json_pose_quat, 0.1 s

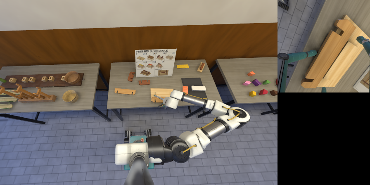R 445 -276 23, 42 -2 -91, 91 -6 42, 145, tips 0 -29 200, 90 52 197, -90 52 196. Base. Camera 77 -13 1020, 43 -2 -90, -5 -100 -1
{"arm": {"position": [0.445, -0.276, 0.023], "rotation": [0.156, 0.713, 0.667, 0.149], "gripper": 0.145, "thumb": [0.000, -0.029, 0.200], "index": [0.090, 0.052, 0.197], "middle": [-0.090, 0.052, 0.196]}, "base": [0.000, 0.000, 0.000]}

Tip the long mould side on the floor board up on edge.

{"arm": {"position": [0.454, -0.276, 0.026], "rotation": [0.163, 0.711, 0.666, 0.155], "middle": [-0.090, 0.053, 0.196]}}
